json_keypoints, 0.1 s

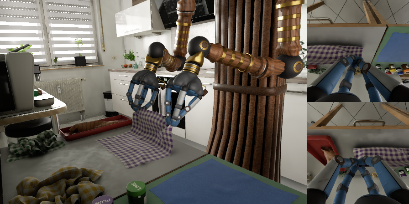R 529 -154 870, 47 0 -88, 63 70 33, 6, tips 0 -13 176, 13 0 175, -1 12 175, -8 -1 173. L 530 97 870, 47 -1 -88, -62 71 -34, 0, tips 0 7 182, 12 0 182, 1 -12 184, -13 2 182. Base. Camera 1007 630 1100, -58 -79 -22, -80 60 -5
{"right": {"points": [472.8, -153.7, 976.5, 520.8, -162.9, 866.2, 536.9, -144.9, 874.7], "thumb": [0.0, -12.9, 175.9], "index": [13.1, 0.0, 174.8], "middle": [-0.7, 12.3, 175.2], "ring": [-8.2, -0.8, 172.9]}, "left": {"points": [473.8, 97.3, 975.9, 524.3, 103.7, 866.8, 536.6, 89.4, 873.5], "thumb": [0.0, 6.9, 182.3], "index": [12.3, 0.5, 181.9], "middle": [1.2, -11.9, 183.7], "ring": [-12.9, 1.7, 182.5]}, "base": [0.0, 0.0, 0.000]}

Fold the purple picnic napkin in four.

{"right": {"points": [500.4, -154.2, 986.5, 541.6, -161.8, 873.6, 554.7, -147.8, 879.2], "thumb": [0.0, -6.1, 171.9], "index": [3.8, 0.1, 169.1], "middle": [0.4, 2.5, 169.6], "ring": [-3.0, 0.1, 169.1]}, "left": {"points": [501.2, 97.0, 986.6, 543.4, 104.0, 874.0, 556.2, 89.7, 879.7], "thumb": [0.0, -12.7, 172.6], "index": [-12.8, -0.1, 165.9], "middle": [-0.3, 16.0, 167.9], "ring": [13.3, 0.3, 166.2]}, "base": [-0.1, 0.0, 0.000]}
